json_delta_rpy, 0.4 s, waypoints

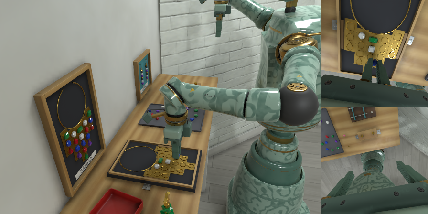R 333 -100 300, 0 0 -100, 0 -100 0, 110. L 418 488 51, -1 0 -100, -5 -100 0, 11. Base. Camera 301 1080 558, 23 -84 -49, -97 -25 -4

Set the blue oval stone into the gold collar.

{"right": {"position": {"x": 0.2, "y": 0.0, "z": 0.1}}, "left": {"position": {"x": 1.8, "y": 13.6, "z": -8.3}, "rotation": {"roll": 0.3, "pitch": -0.1, "yaw": 2.0}, "grip": 0.05}, "base": {"forward": 0.3, "left": -0.8, "turn_left": 0.0}}
